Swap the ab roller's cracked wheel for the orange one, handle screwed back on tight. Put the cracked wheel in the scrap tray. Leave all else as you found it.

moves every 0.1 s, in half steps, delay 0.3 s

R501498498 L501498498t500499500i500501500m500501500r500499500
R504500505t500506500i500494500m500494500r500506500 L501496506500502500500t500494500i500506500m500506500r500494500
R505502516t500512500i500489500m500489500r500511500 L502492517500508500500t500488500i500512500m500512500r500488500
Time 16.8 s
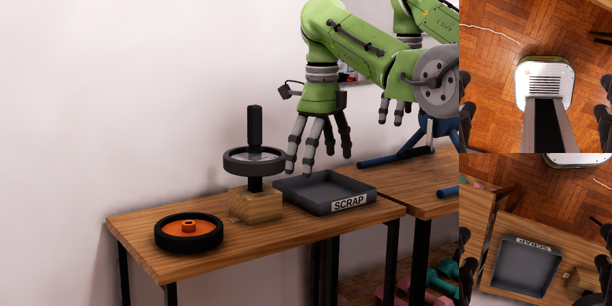C516 R601567563500600500436500423126t518426647i518574647m482574647r482426647e642531504 L542574498500600500564500577126t518574647i518426647m482426647r482574647e577527432

R508504539t500511500i500489500m500489500r500511500e488496523 L506484539500516500500t500489500i500512500m500512500r500488500
R512508564t500509499i500490499m500490499r500510499 L508476563500524500500t500491500i500511500m500511500r500489500
R518512583t500506500i500489500m500489500r500511500 L506468582500530500500t500494500i500511500m500511500r500489500
R521514593t500505500i500489500m500489500r500511500 L508464593500534500500t500495500i500511500m500511500r500489500
R520512597t500505500i500488500m500488500r500512500 L508462596503536500500t500495500i500511500m500511500r500489500
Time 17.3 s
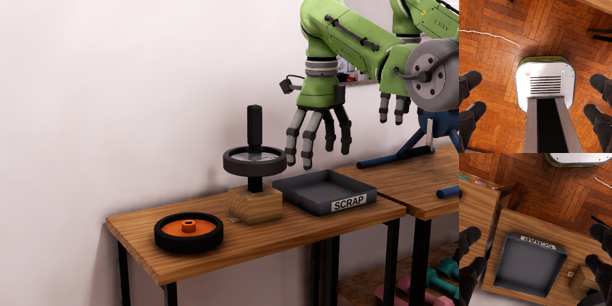C516 R603567569500600500436500423108t518438647i518562647m482562647r482438647e641531507 L543571505500600500571500571107t518562647i518439647m482439647r482561647e576526436

R520512597t500507500i500489500m500489500r500511500 L509462594503536500500t500493500i500511500m500511500r500489500
R522510591t500508500i500489500m500489500r500511500 L511460593503536500500t500492500i500511500m500511500r500489500
R519508584t500508500i500488500m500488500r500512500 L509460594503536500500t500491500i500512500m500512500r500489500
R514506565t500508500i500495500m500495500r500505500 L508460593503536500500t500491500i500512500m500512500r500488500
R509502542t500509500i500495500m500495500r500505500 L508460593502536501500t500491500i500505500m500505500r500495500
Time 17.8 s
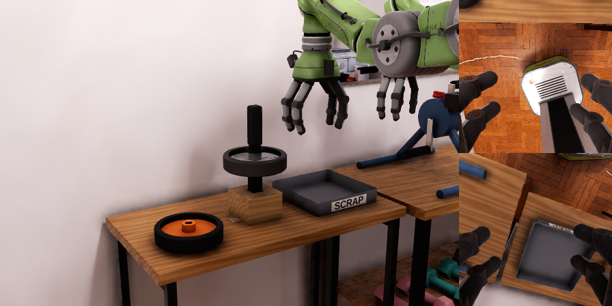C516 R607572596500600499436499423081t518448647i518545647m482545647r482455647e634531525 L545562531500600499590500544081t518552647i518455647m482455647r482545647e569517457

R506500519t500509500 L509464589502536501500t500492500i500505500m500505500r500495500
R502498504t500501500i500497500m500497500r500503500 L506466582503534500500t500489500r500497500
Rt500507499i500486498m500486498r500514498 L505472564503526500500t500497500i500508499m500508499r500492499
Rt500503500i500499500m500499500r500501500 L503480540503516500500t500488497i500520495m500520495r500480495
Rt500506499i500495499m500495499r500505499e500474493 L501490518503508500500t500498500i500501500m500501500r500499500
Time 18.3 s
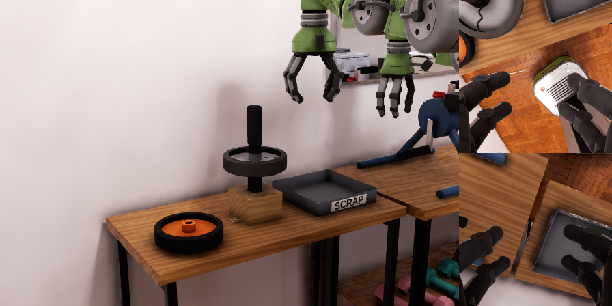C516 R610573609500600499436499423059t518461647i518536647m482536647r482464647e633529537 L547552557500600498599501511055t518538647i518467647m482467647r482533647e566503481

Rt500501500i500506500m500506500r500494500 L499496504t500498500i500494501m500494501r500506501
Ri500504500m500504500r500496500 Lt500502501r500510502
Re500488497
hold
hold
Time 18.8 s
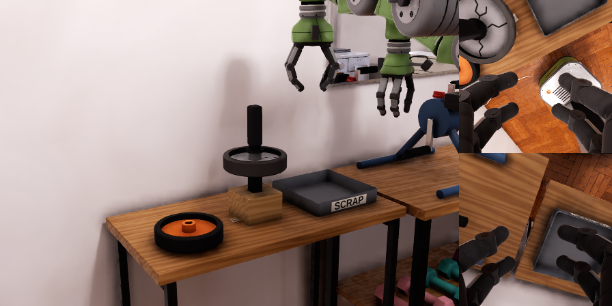C516 R610573609500600500436500423050t518466646i518532646m482532646r482468646e633528537 L548549565500600499600500500042t518531646i518472646m482472646r482528646e565496491

hold
hold
hold
R500496493 L500496493
hold
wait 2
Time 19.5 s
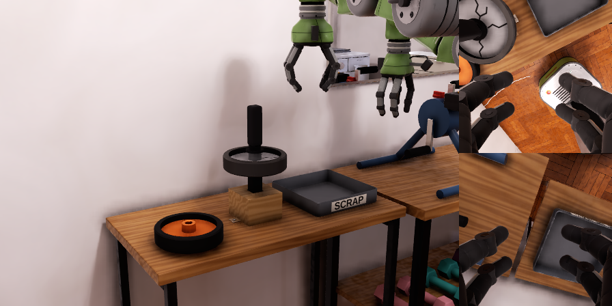C516 R610573609500600500436500423053t518465646i518534646m482534646r482466646e633527537 L547549565500600500600500501046t518531647i518469647m482469647r482531647e565496490

hold
B502503498
B509510492
B517520484
B525530476
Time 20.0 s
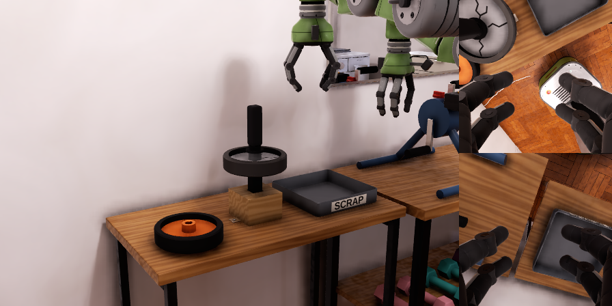C516 R610573609500600500436500423053t518465646i518534646m482534646r482466646e633527536 L547548565500600500600500501046t518531647i518469647m482469647r482531647e565496490

B532538470
B538543466
B541545463
B541546462
B540545463
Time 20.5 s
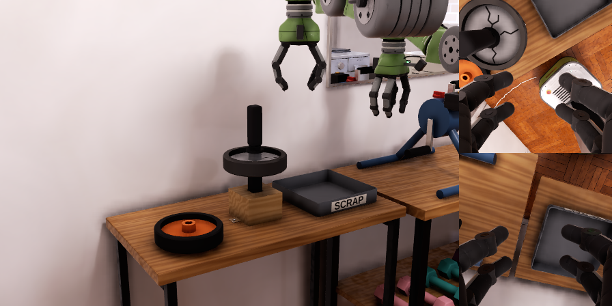C516 R604573606500600500430500429053t518465646i518534646m482534646r482466646e623527533 L538548568500600500600500492046t518531647i518469647m482469647r482531647e552496492

B537541466
B532536470
L504498495 B525529476
B517520484
B508510492
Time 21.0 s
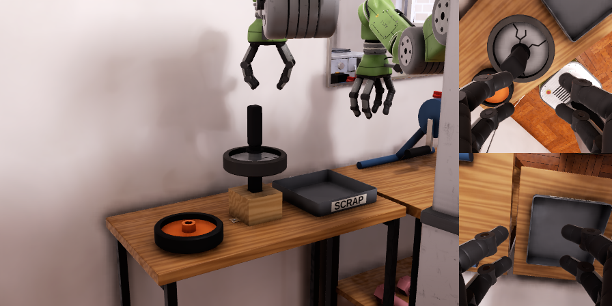C516 R593573605500600500421500439053t518465646i518534646m482534646r482466646e602527530 L522548576500600499598500479046t518531647i518469647m482469647r482531647e526496498

hold
hold
hold
hold
hold
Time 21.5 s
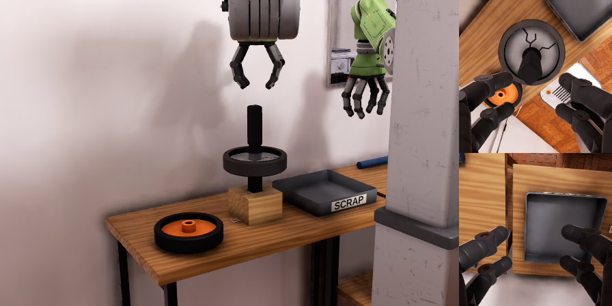C516 R590573604500600500418500443053t518465646i518534646m482534646r482466646e594527528 L518548578500600500597500475046t518531647i518469647m482469647r482531647e516496501

hold
hold
hold
hold
R502498497 L500508497t500497500i500503500m500503500r500497500
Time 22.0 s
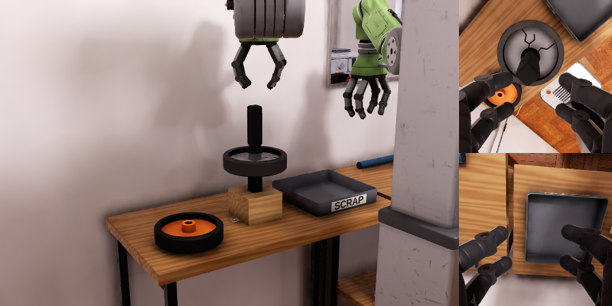C516 R590573605500600500418500442053t518465646i518534646m482534646r482466646e594527529 L518549578500600499597500475046t518531647i518469647m482469647r482531647e516496502

L491522498502502501500t500495500i500505500m500505500r500495500
L486538499503504500500t500498500i500502500m500502500r500499500
L486550499501504498500t500494499i500510498m500510498r500490498
L491554498t500498500i500502500m500502500r500498500
L498554499t500495499i500507499m500507499r500493499
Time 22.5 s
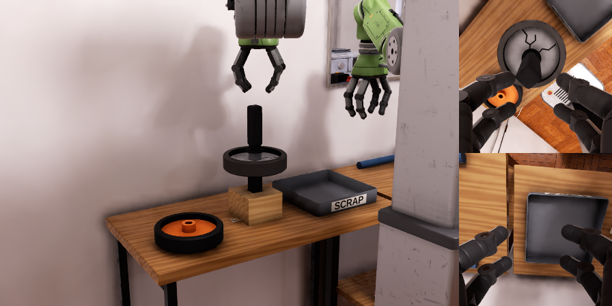C516 R591573604500600500418500443053t518465646i518534646m482534646r482466646e594527529 L518552579499600500596501474039t518527647i518472647m482472647r482527647e516498501

L502554497t500501501i500498501m500498501r500502501
L501552496
L501540496
L500528497t500501500i500498500m500498500r500502500
L498514496
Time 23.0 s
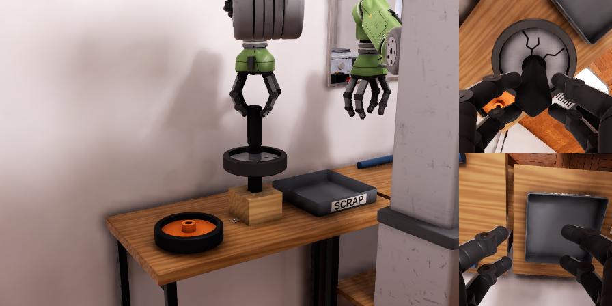C516 R590573604500600500418500443053t518465646i518534646m482534646r482466646e594527529 L516567579500600500596500472031t518524646i518477646m482477646r482523646e515505501

hold
hold
hold
L500498497t500497500i500502500m500502500r500498500
L498498499500498500500t500495500i500505500m500505500r500496500
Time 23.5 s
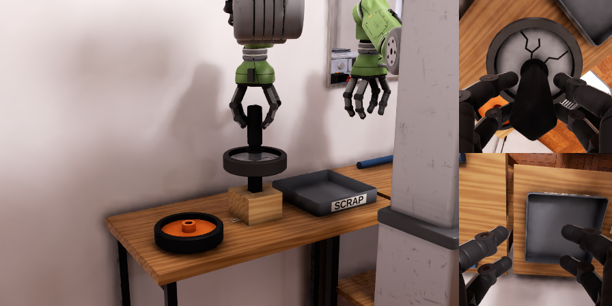C516 R590573604500600500418500443053t518465646i518534646m482534646r482466646e594527529 L516573579500600500596500472035t518525647i518475646m482475646r482525646e515508501

Lt500495500r500496500
L497498498500498500500t500495500i500505500m500505500r500496500
L498498496500498500500t500495500i500505500m500505500r500496500
Lt500495500i500505500m500505500r500496500
L501498496500498500500t500495500i500505500m500505500r500496500
Lt500495500i500505500m500505500r500496500
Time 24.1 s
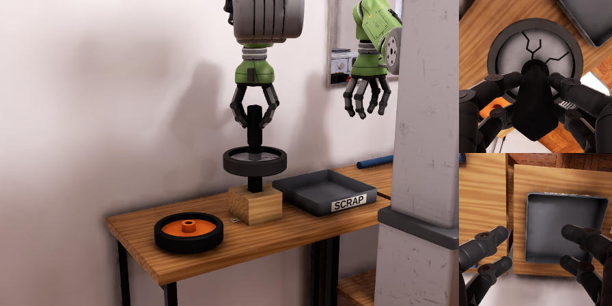C516 R590573604500600500418500443053t518465646i518534646m482534646r482466646e594527529 L516573579500600500597500474023t518519647i518480646m482480646r482521646e515508501

L500500497500498500500t500495500i500505500m500505500r500496500
L500500497500496500500t500495500i500505500m500505500r500496500
L500498497500488500500t500499500i500505500m500499500r500496500
L500498497500472500500t500500499i500499500m500499500r500496500
L499498494500440500500r500495500
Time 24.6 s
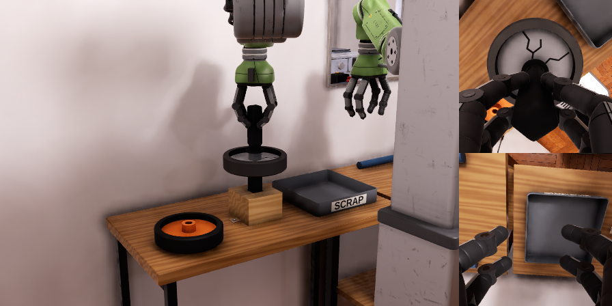C516 R590573604500600500418500443053t518465646i518534646m482534646r482466646e594527529 L516573579500600500597500476009t518512647i518487647m482486647r482515646e515508502

L499498494502412501500t500497499i500503499m500503499r500499500
L500498497502398501500t500487495i500517493m500517493r500489495
L500498497500396500500t500476489i500529485m500532484r500478488
L498498496501396498500t500469483i500534479m500541476r500471482
L499498494501394498500m500538477
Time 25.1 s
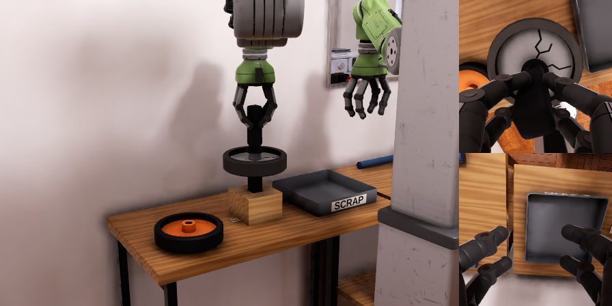C516 R590573604500600500418500443053t518465646i518534646m482534646r482466646e594527529 L516573579500600500596500527010t518515648i518489647m482483648r482510646e515509501

L500496497500394500500t498473485i500533479m500534478
L500496497500396500500m500533479
L500496497500396500500
L500496497500396500500
L500496497500396500500
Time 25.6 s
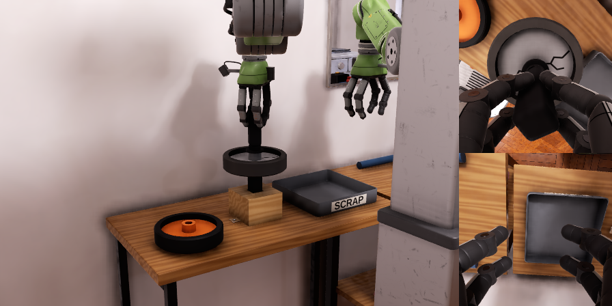C516 R590573604500600500418500443053t518465646i518534646m482534646r482466646e594527529 L516573579500600500530500595004t520511647i518491646m482489646r482508645e515513501

L500496497500396500500
L500496497500396500500
L498496496501396498500
L499496494501396498500
L501496496500396500500
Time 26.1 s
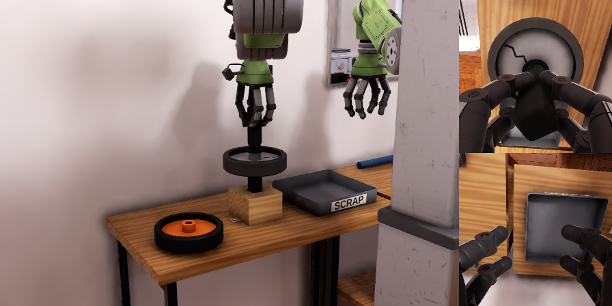C516 R590573604500600500418500443053t518465646i518534646m482534646r482466646e594527529 L516573579500600500438500578004t520511647i518491646m482489646r482508645e515515502

L500496497500396500500
L500496497500396500500
L501496496500396500500
L501496496501396498500
L501496496501396498500
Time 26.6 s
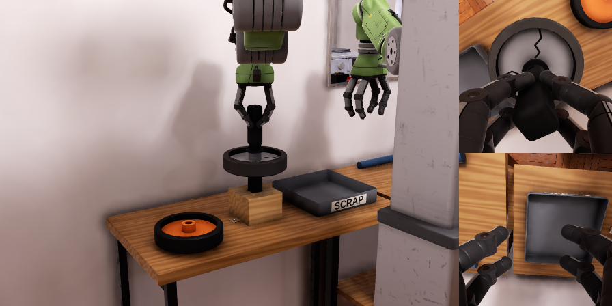C516 R590573604500600500418500443053t518465646i518534646m482534646r482466646e594527529 L516573579500600500400500491004t520511647i518491646m482489646r482508645e515517502

L498496496500396500500i501533479m501533479r501473483
L498496496500396500500i501533479m501533479r501473483
L501496496500394500500i501533479m501533479r501473483
L501496496500394500500t497473484i502533479m502533479r502473483
L501496496500396500500i502533479m502533479r502473483
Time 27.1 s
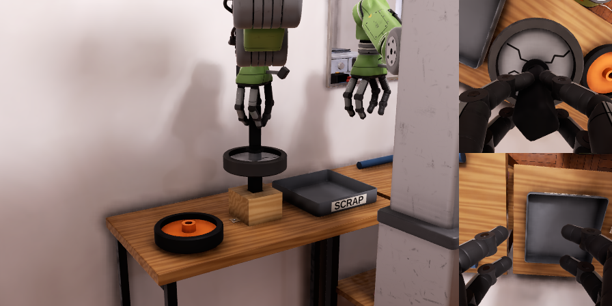C516 R590573604500600500418500443053t518465646i518534646m482534646r482466646e594527529 L516573579500600500452500413004t520511647i518491646m482489646r482508645e515518502

L500496497502396501500i502533480m502533479r502473484
L500496497502404501500i502533480m502533479r502473484
L500496497500440500500i502533480m502533479r502473484
L500496497500478500500i502533480m502533479r502473484
Lt497479489i502526486m502526485r502481490
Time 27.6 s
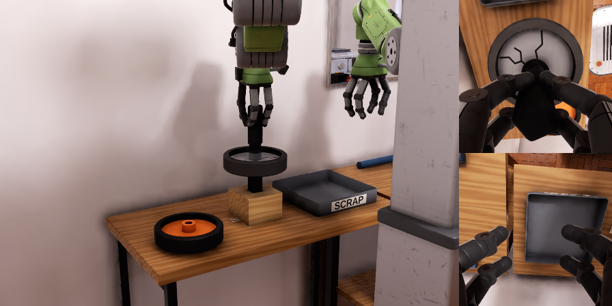C516 R590573604500600500418500443053t518465646i518534646m482534646r482466646e594527529 L516573579500600500546500411004t520511647i518491646m482489646r482508645e515519502

Lt497480490i502524488m502524487r502483492
Li502524488m502524487r502483492
Li502524487m502524486r503483491
L499496494i503524487m503524486r503483491
Li503524487m503524486r503483491
L500494497i503524487m503524486r503483491
Li503524487m503524486r503483491
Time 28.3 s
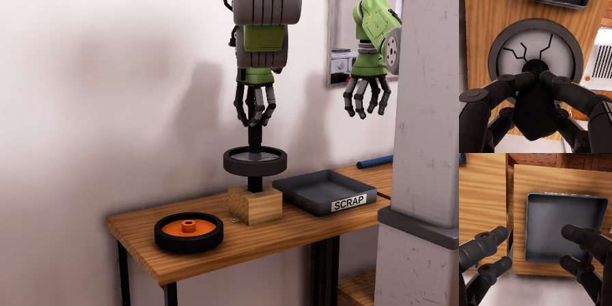C516 R590573604500600500418500443053t518465646i518534646m482534646r482466646e594527529 L516572579500600500561500421004t520511647i518491646m482489646r482508645e515519502

Li503524487m503524486r503483491
Li503524487m503524486r503483491
Lt498489495i502513494m502513494r502491496
Lt501500500i500501500m500501500r500499500
L499494494500502500500t500501500i500499500m500499500r500501500
L499496494t500501500i500499500m500499500r500501500
L501498496500508500500t499502499i500499499m500499499r500501499
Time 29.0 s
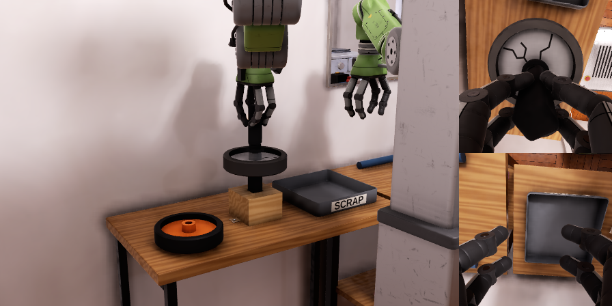C516 R590573604500600500418500443053t518465646i518534646m482534646r482466646e594527529 L516572579500600500561500421005t520512647i518490646m482488646r482508645e515519502

L501498496500522500500t499502499i500498499m500498499r500502499
L500498497501548498500t499508499i500491499m500491499r500510500
L500498497500580500500t499511500i500485500m500487500r500517501
L499498494500598500500m500490501r500516501
L501498496500606500500i500493501r500508501
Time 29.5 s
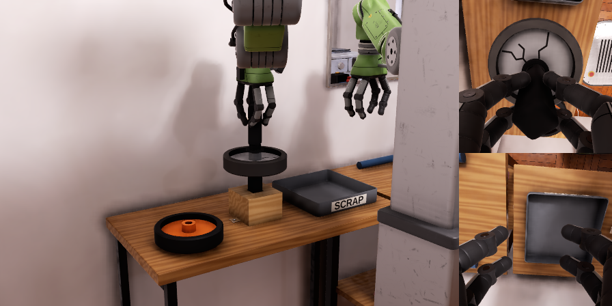C516 R590573604500600500418500443053t518465646i518534646m482534646r482466646e594527529 L516572579500600500550500413013t520515646i518486646m482485646r482512645e515519502

L498500496500608500500i500499500m500499500r500501500
L500498497500608500500i500501500
L500498497500606500500
L500498497500606500500r500499500
L499498494500606500500
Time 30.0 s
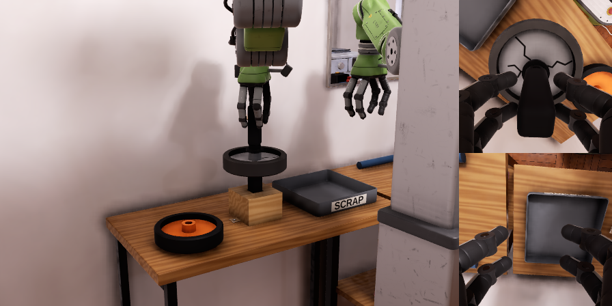C516 R590573604500600500418500443053t518465646i518534646m482534646r482466646e594527529 L516572579500600500459500409036t519525647i518474647m482475647r482527646e515518502

L499498494500608500500
L500498497500608500500
L500498497500606500500
L500498497500606500500
L500498497502608501500
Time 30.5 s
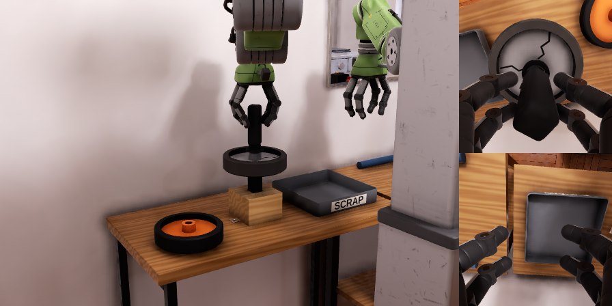C516 R590573604500600500418500443053t518465646i518534646m482534646r482466646e594527529 L516572579500600500401500486035t519526647i518474646m482475646r482526646e515517502

L501498496502606501500
L499498494500606500500
L500498497500608500500
L500498497500608500500
L500498497500606500500
